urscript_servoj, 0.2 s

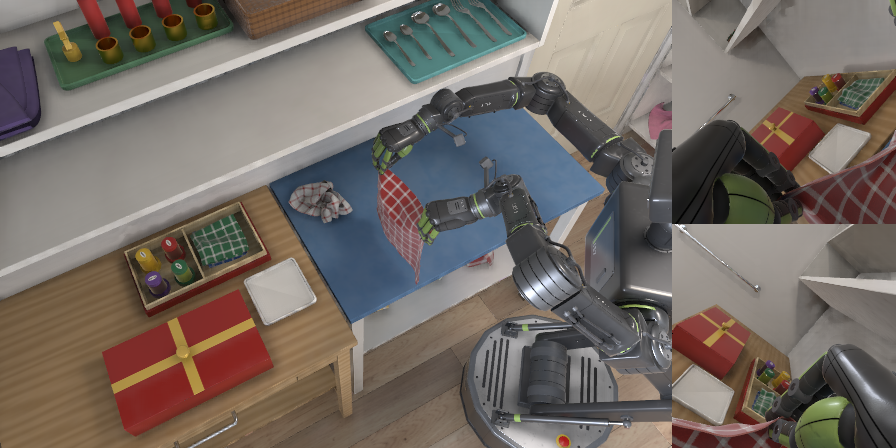R joints 93 48 -81 86 -81 35 171, 635 -144 1089, 37 35 -86, 63 59 51, 0, tips 13 42 125, 22 51 126, 4 49 125, -13 47 122, -27 49 109. L joints 134 5 -116 107 73 -86 119, 497 9 1084, 36 13 -93, -87 -32 -38, 0, tips 15 -39 125, 21 -52 126, 4 -47 125, -13 -47 122, -27 -49 109. Torso joints 373. Base. Camera 483 731 2206, 17 -51 -84, -97 -26 -4
servoj([1.6262, 0.8334, -1.4101, 1.4924, -1.4064, 0.6049, 2.9857]) # right
rq_move(255) # right
set_thumb([0.013, 0.042, 0.125]) # right
set_index([0.022, 0.051, 0.126]) # right
set_middle([0.004, 0.049, 0.125]) # right
set_ring([-0.013, 0.047, 0.122]) # right
set_little([-0.027, 0.049, 0.109]) # right
servoj([2.3376, 0.0928, -2.0223, 1.8694, 1.2767, -1.4938, 2.0716]) # left
rq_move(255) # left
set_thumb([0.015, -0.039, 0.125]) # left
set_index([0.021, -0.052, 0.126]) # left
set_middle([0.004, -0.047, 0.125]) # left
set_ring([-0.013, -0.047, 0.122]) # left
set_little([-0.027, -0.049, 0.109]) # left
set_torso([0.373])
set_base([0.000, 0.000, 0.0000])

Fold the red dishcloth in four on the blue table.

servoj([1.6231, 0.8354, -1.4096, 1.4974, -1.4093, 0.5964, 2.9866]) # right
set_thumb([0.016, 0.054, 0.120]) # right
set_index([0.021, 0.043, 0.123]) # right
set_middle([0.004, 0.046, 0.123]) # right
servoj([2.3387, 0.0968, -2.0229, 1.8733, 1.2758, -1.4933, 2.0725]) # left
set_thumb([0.016, -0.053, 0.120]) # left
set_index([0.020, -0.042, 0.122]) # left
set_middle([0.004, -0.043, 0.123]) # left
set_little([-0.028, -0.050, 0.109]) # left
set_base([-0.004, -0.017, 0.0323])
